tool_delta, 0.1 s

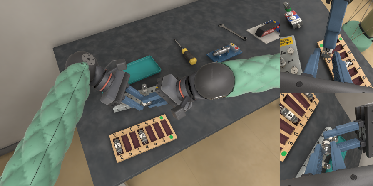R 8 468 296, -73 66 17, -64 -75 16, 17. L -21 482 302, 75 64 -17, -22 0 -97, 26. Camera 1396, -4 82 58, 100 5 0

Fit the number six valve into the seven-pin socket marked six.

R500500500500500500492 L500500500500500500504
